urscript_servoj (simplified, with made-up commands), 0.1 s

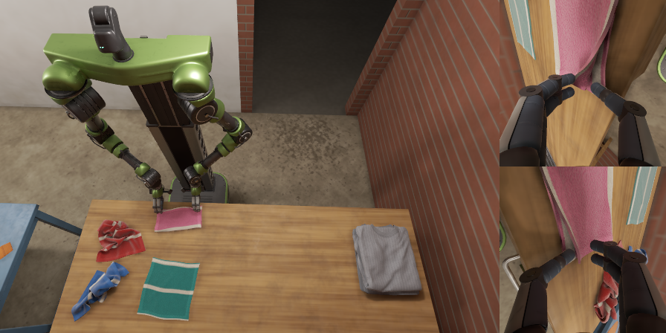R joints -53 -31 103 -5 -68 53, 283 -93 813, 72 3 -69, 69 3 72, 23, tips 0 -21 145, 12 19 146, -12 19 146. L joints -54 -35 105 -5 -67 58, 266 123 814, 72 3 -69, -69 -3 -72, 23, tips 0 21 145, 12 -19 147, -12 -19 147. Torso joints 759. Base. Camera 750 427 2293, -46 0 -89, -2 100 0
right: servoj([-0.9328, -0.5410, 1.7989, -0.0890, -1.1914, 0.9259])
right: rq_move(209)
right: set_thumb([0.000, -0.021, 0.145])
right: set_index([0.012, 0.019, 0.146])
right: set_middle([-0.012, 0.019, 0.146])
left: servoj([-0.9430, -0.6057, 1.8295, -0.0950, -1.1656, 1.0175])
left: rq_move(209)
left: set_thumb([0.000, 0.021, 0.145])
left: set_index([0.012, -0.019, 0.147])
left: set_middle([-0.012, -0.019, 0.147])
set_torso([0.759])
set_base([0.000, 0.000, 0.0000])

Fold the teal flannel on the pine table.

right: servoj([-1.0486, -0.5774, 1.8353, -0.0862, -1.2097, 1.0398])
right: set_thumb([0.000, -0.020, 0.145])
right: set_middle([-0.012, 0.020, 0.146])
left: servoj([-1.0839, -0.6328, 1.8582, -0.0974, -1.1878, 1.1580])
left: set_thumb([0.000, 0.021, 0.146])
left: set_index([0.012, -0.020, 0.147])
